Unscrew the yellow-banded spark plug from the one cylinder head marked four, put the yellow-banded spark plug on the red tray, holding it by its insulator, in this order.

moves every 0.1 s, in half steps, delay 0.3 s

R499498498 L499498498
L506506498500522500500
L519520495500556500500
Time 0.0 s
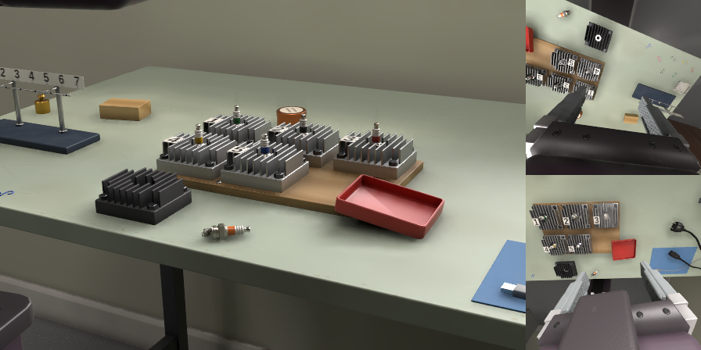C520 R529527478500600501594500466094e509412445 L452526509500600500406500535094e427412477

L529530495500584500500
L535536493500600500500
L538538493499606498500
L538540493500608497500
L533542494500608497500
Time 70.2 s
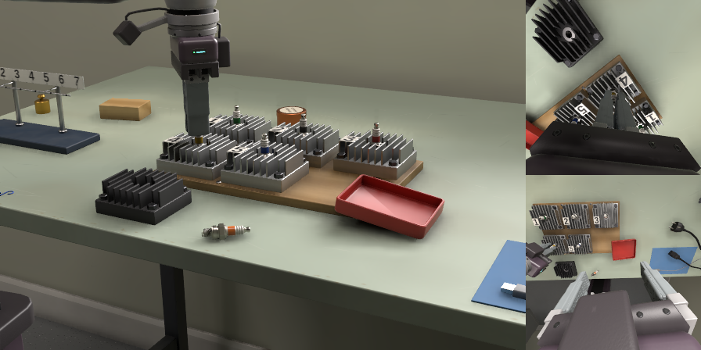C520 R529527478500600501594500466094e509412444 L477578506500600500468500595010e452458485

L497498500502386499500
L497498500502386499500
L497498500500386500500
L497498500500388500500
L496498501500386500500
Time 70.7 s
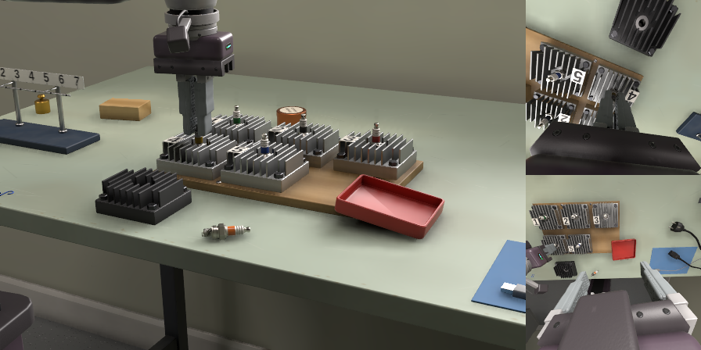C520 R529527478500600501594500466094e509412444 L477578505500600500402500521010e452458485

L496496498500386500500
L496496498500386500500
L496496498501388502500
L496496498501386502500
L498494497500386500500
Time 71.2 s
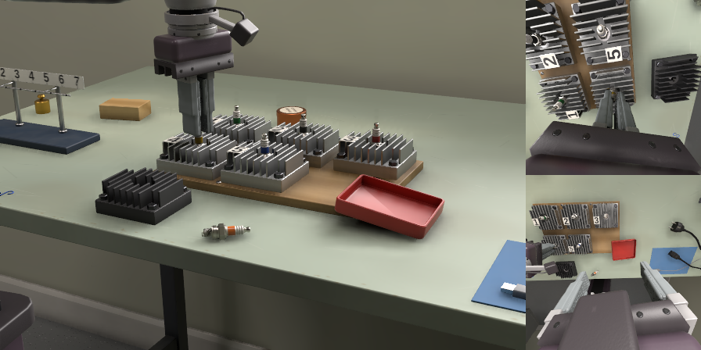C520 R529527479500600501594500466094e509412444 L477578506500600500431500427009e452458485

L498494497500386500500
L499494498500394500500
L499494498500432500500
hold
hold
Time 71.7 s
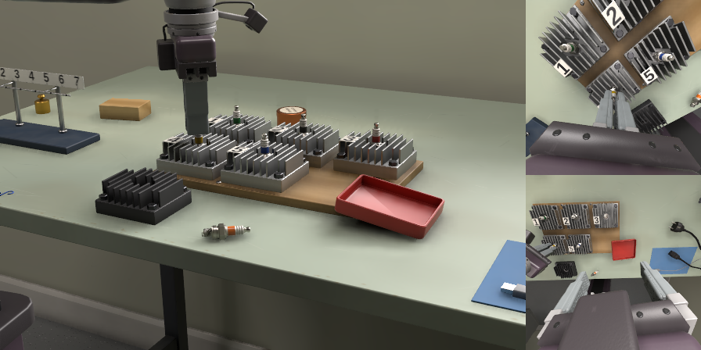C520 R529527479500600501594500466094e509412444 L476577506500600500527500404010e452458485

hold
L499498498500504500512
L499500498500516500500
L497500500500552500500
L497500500500590500500
L497500500500608500500
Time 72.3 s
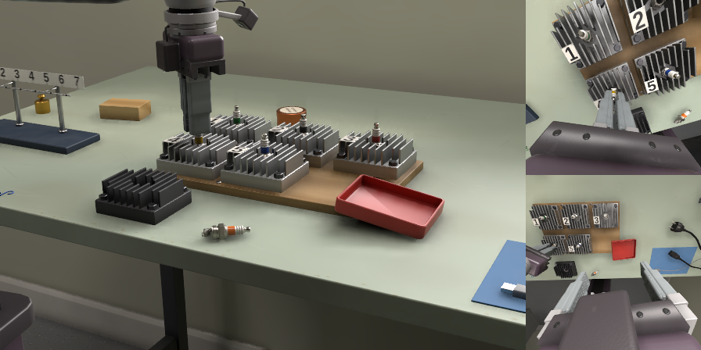C520 R529527478500600501594500466094e509412444 L477577506500600500544500410019e452458485

L498500497499612498500
L498498497499614498500
L497498500499614498500
L497498500500612500500
L499498498500612500500
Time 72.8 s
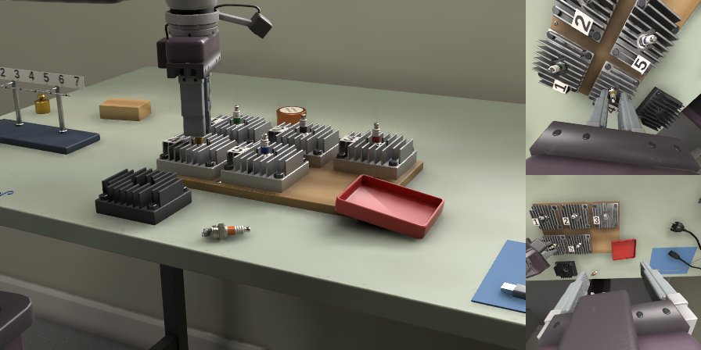C520 R529527478500600501594500466094e509412444 L477578506500600500471500404021e453458485

L499498498499614498500
L497498500499614498500
L497498500500612500500
L499498498500612500500
L499498498500612500500
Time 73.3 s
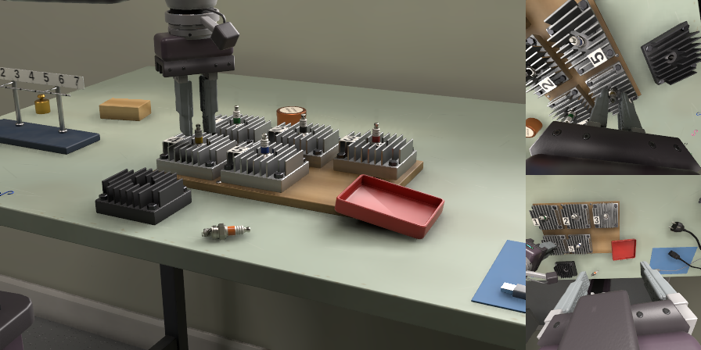C520 R529527478500600501594500466094e509412444 L477578505500600500403500476021e452458485

L498500497500614500500
L496500498500614500500
L497498500499612498500
L497498500499612498500
L499498498500614500500
